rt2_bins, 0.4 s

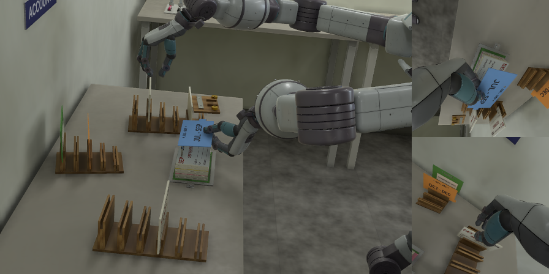R 900 -272 214, 3 1 -100, 99 10 4, 15, tips 21 40 153, 33 76 155, 9 76 154. L 714 -53 113, 79 -59 -16, 16 -5 99, 0, tips 21 -49 153, 29 -65 155, 5 -66 154. Base. Camera 710 1671 907, 1 -91 -42, -100 -5 8

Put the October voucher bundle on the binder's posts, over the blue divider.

0 140 98 105 130 99 131 221 128 128 128 128 128 128 128 128 128 128 128 127 127 134 129 255 128 128 128 128 128 128 128 128 128 128 128 128
